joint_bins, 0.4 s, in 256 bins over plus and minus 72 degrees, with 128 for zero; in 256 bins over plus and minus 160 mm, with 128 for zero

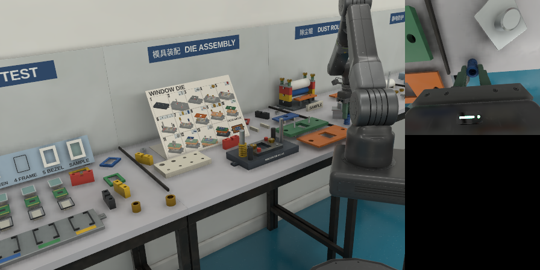R joints 75 50 83 0 46 -39, 135 -526 46, 0 0 -100, -58 -81 0, 26. Torso joints 463. Base. Camera 127 1199 600, 38 -86 -35, -92 -38 -7

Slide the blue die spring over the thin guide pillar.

118 111 139 128 134 138 38 128 128 128 128
